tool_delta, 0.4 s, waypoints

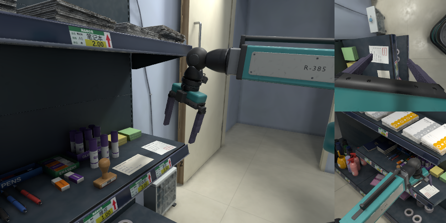R 46 243 712, -19 97 16, 65 25 -72, 128. Camera 331, 0 23 97, 100 -1 0

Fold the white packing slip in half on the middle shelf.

R481452532522498483500
